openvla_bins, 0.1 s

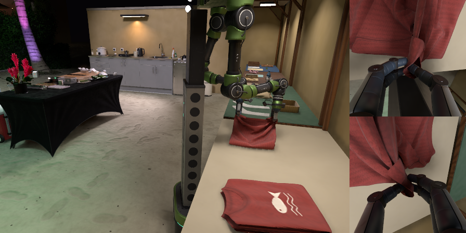R 650 20 1551, 9 78 62, 28 -61 74, 0, tips 0 -7 141, 12 7 144, -12 8 145. L 434 -3 1620, -9 99 8, -28 5 -96, 0, tips 0 7 142, 12 -8 144, -12 -8 144. Base. Camera 1448, 1 -95 -32

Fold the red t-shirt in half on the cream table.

129 131 135 123 128 129 0 128 128 128 128 128 128 128 128 128 129 132 135 126 128 129 0 128 128 128 128 128 128 128 128 128 128 128 128
